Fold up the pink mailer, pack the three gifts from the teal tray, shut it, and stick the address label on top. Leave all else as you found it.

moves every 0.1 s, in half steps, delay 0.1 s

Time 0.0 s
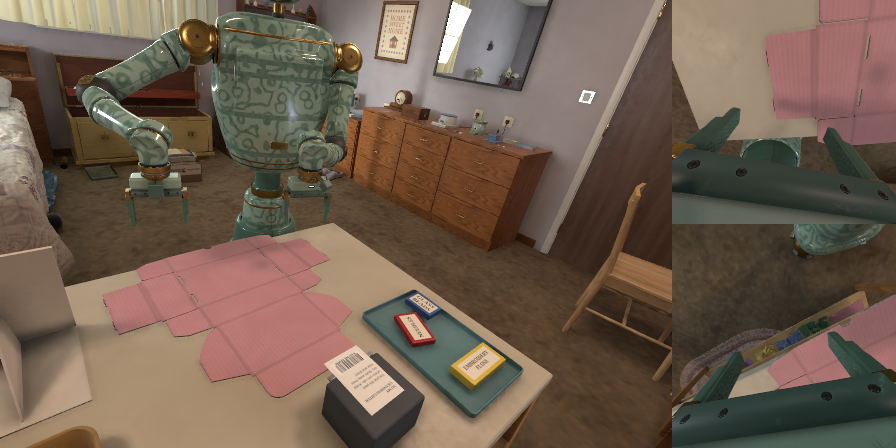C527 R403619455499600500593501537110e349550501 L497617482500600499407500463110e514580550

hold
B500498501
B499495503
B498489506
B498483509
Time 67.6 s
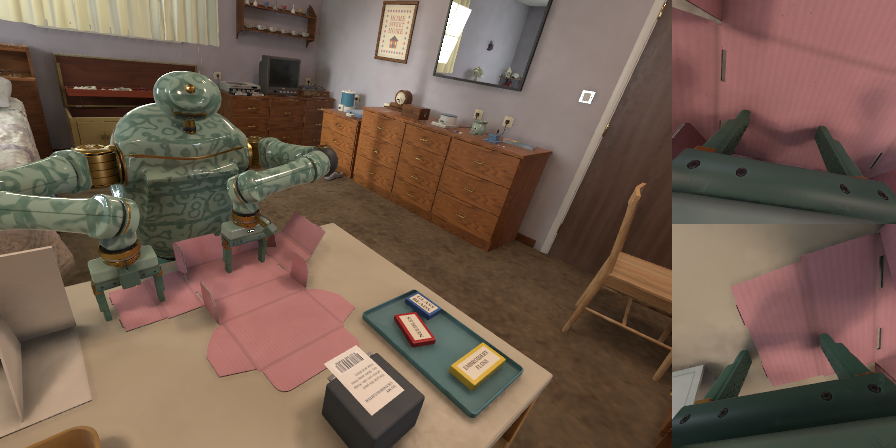C527 R414638394504600503579495561090e339586398 L461637444500600499424500435086e505577502

hold
R502508502
R509508508 L500514500
R514506514 L500510500
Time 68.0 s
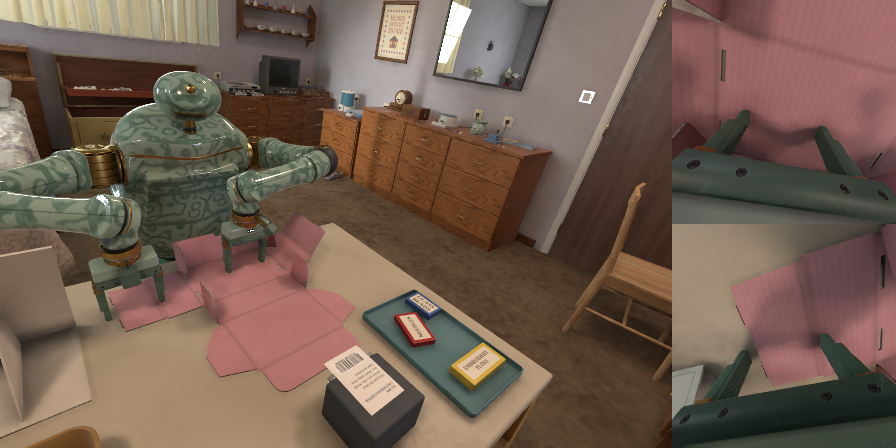C527 R414638394503600503579496561091e340586398 L461637444500600499424500435086e505577502

R521504522
R522500524
R516496517502500498500
R509488509
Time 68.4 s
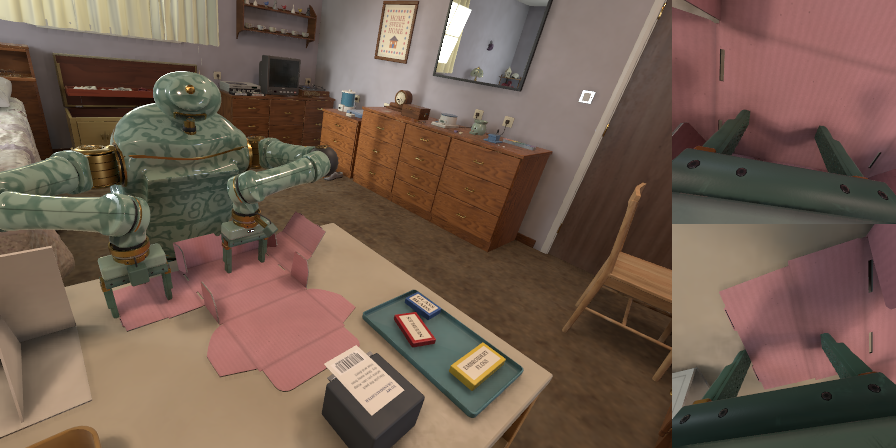C527 R417638397503600503579496561092e342586397 L461637444500600500424500435086e505577502

R507480507
R507476507
R511472510
R514470512
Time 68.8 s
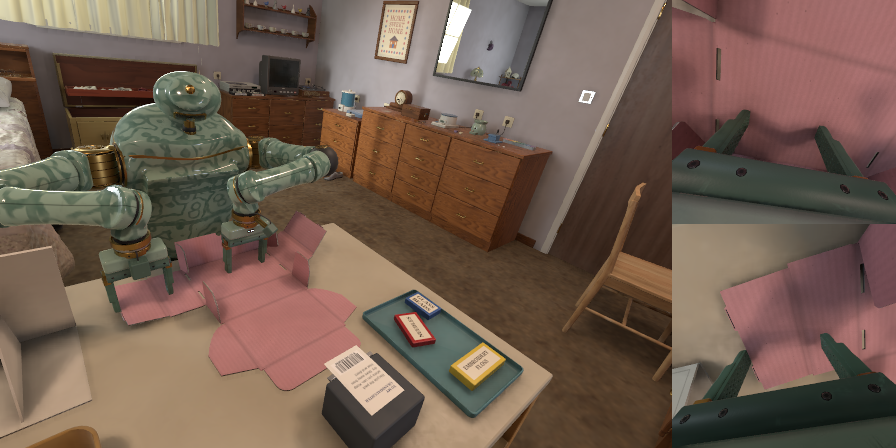C527 R418634397503600503579496562092e343584398 L461637444500600500424500435086e505577502

R519470517
R523470522
R526470525505502495500 L500514502
R528474525508502491500 L500518502
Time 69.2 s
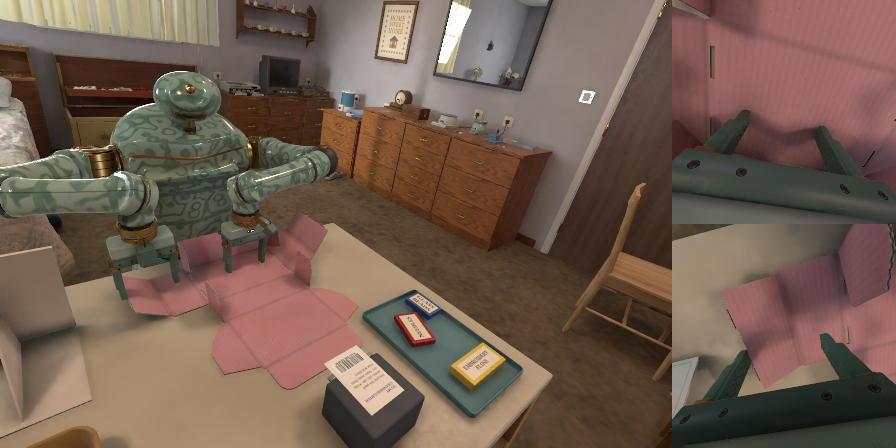C527 R421627401503600503579496561092e346581397 L461637444500600499424500435086e505577502

R528476525510500489500
R525472520510500489500
R525460520510500489500
R525448522510500489475
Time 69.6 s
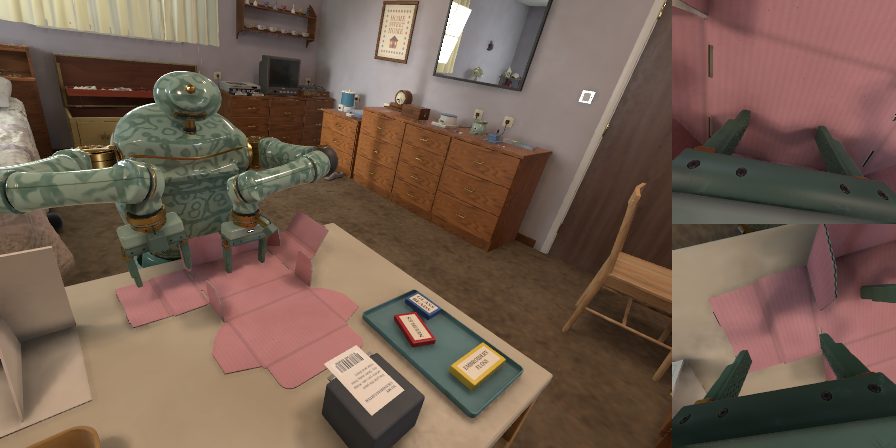C527 R427621406510599509578486561090e349580397 L461637444500600499424500435086e505577502

R523446522510500489500
R523454520508500491460
R528464525507500493460
R534470530507500493460
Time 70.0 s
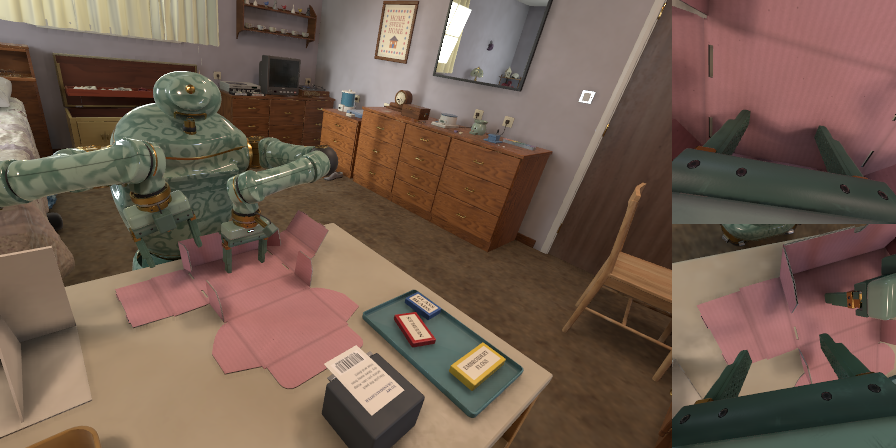C527 R432611410517597515577477560090e352577398 L461637444500600499424500435086e505577502

R537480532507500493460
R541490535505500493471
R541500535505500495500
R537506532505500497500
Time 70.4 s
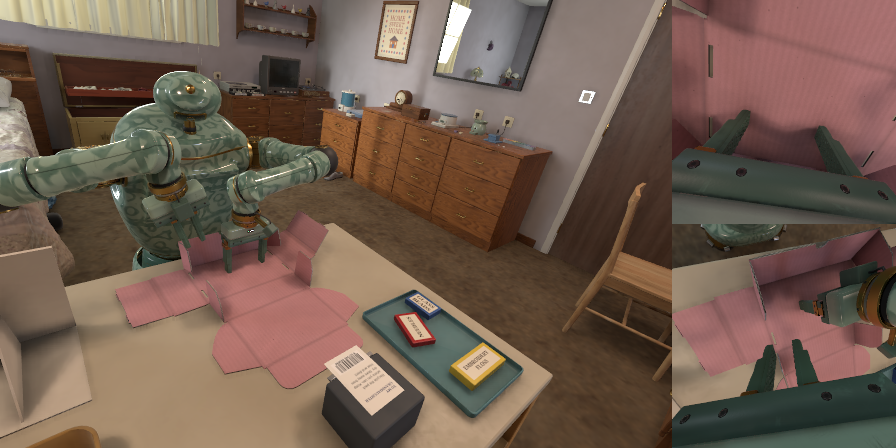C527 R440607418522596519576471559023e358577398 L461637444500600499424500435086e505577502

R523504520
R506498503
R486480486500500498500
R474462475
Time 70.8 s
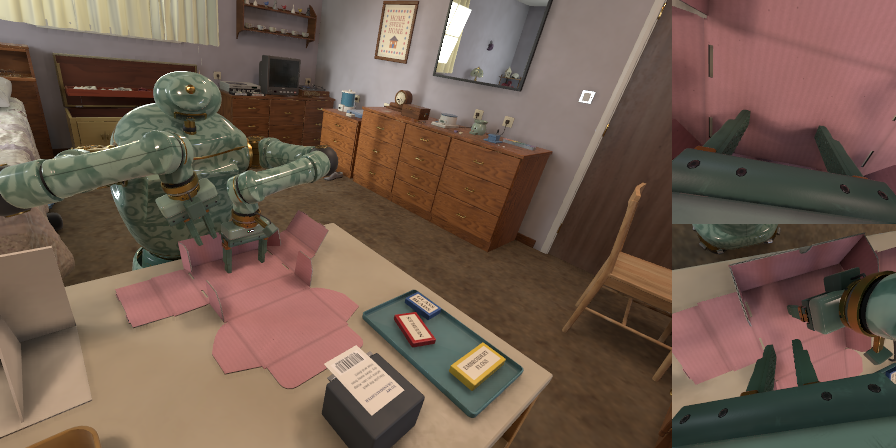C527 R444607421523595520575469558023e363577398 L461637444500600499424500435086e505577502

R474452475
R479456478500504502524
R483480469502526511500
R483510455507552519540
